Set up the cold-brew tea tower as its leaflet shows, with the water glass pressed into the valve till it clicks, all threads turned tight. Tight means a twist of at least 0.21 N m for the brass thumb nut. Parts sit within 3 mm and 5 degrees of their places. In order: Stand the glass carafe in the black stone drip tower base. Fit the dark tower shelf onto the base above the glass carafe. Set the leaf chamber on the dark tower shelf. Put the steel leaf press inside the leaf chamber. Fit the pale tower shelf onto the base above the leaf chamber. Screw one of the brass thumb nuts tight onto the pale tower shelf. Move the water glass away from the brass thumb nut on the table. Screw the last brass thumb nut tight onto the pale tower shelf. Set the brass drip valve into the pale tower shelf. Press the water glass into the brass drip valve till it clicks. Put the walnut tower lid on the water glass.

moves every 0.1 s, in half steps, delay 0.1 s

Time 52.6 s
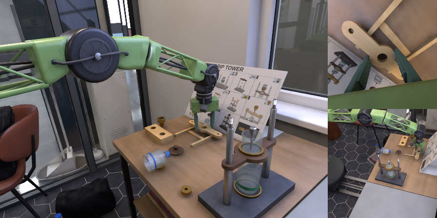C522 R537608447500600500400500494057e453512376

R496452474500488500500
R493444459500480500500
R492436447500472500500
R490436438500468500500
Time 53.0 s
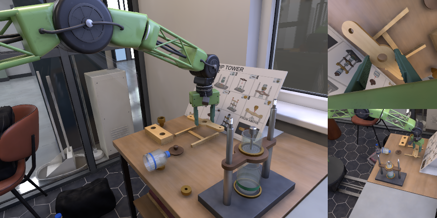C522 R536598440501600500402501482057e453495373

R489438434500466502500
R487436433500464502500
R487438433500464500500
R487436431500466500500
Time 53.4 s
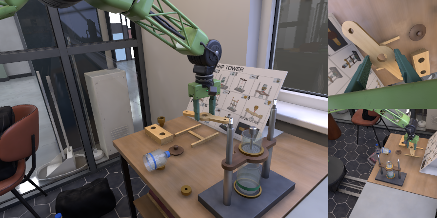C522 R534584425500600500410501456057e452470364

R487436431498466501500
R489440432498466501500
R489440432500464500500
R491440432500464500500
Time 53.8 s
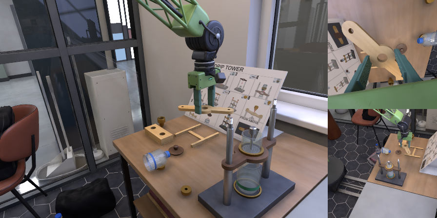C522 R531570410500600500425501434057e449450355

R500444430498466501500
R509450426498466501500
R522458425500464500500
R528462424500464500500
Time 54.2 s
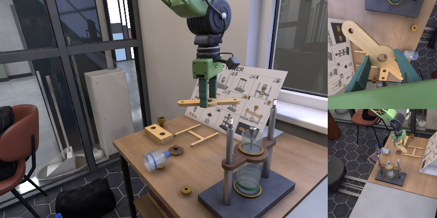C522 R532558394500600500446500416057e448435344

R534466424500466500500
R535468422500466500500
R537468420500466500500
R537466422498466500500
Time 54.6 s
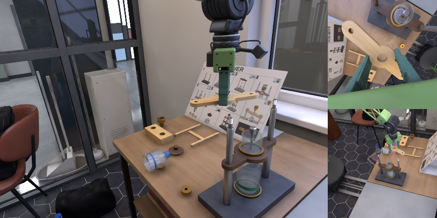C522 R539551377500600501471501404057e450429332

R534468424498466500500
R533470430500468500500
R529476439500474500500
R521482454500480500500
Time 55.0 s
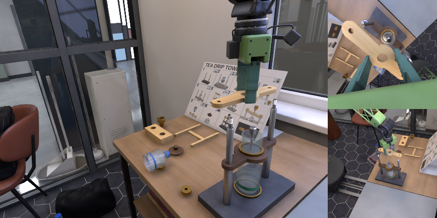C522 R547544360500600500496500400057e453426322

R512488474500486500500
R507492487
hold
hold
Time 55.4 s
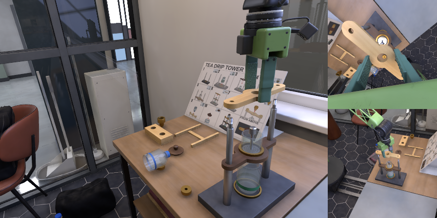C522 R550541355500600500504500400057e454425317

hold
R500502500
R500504500500498500500
R500510500
R498516501
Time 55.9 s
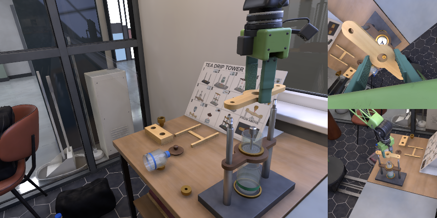C522 R550542355500600500505500400057e454425317

R498522501498500500500
R500524500
R500524500
R500526500
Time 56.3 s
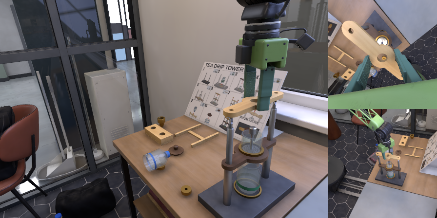C522 R549547355500600500505500400057e455427318

R500526500
R500526500
R498520500
R498514500
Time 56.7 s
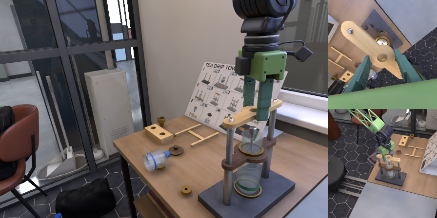C522 R549553355500600500505500400057e457430319

R500508500
R500504500
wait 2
R500502500500500500512
hold
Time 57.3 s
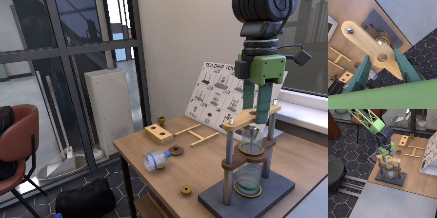C522 R549554355500600499505499400057e457431319

hold
hold
hold
hold
R500496500
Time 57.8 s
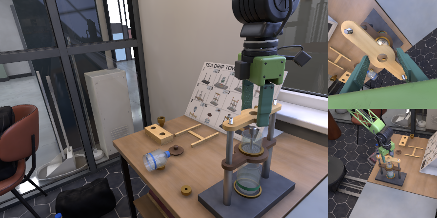C522 R549554355500600499505499400069e457431319

R500490500
R500476500
R500462500
R500444500
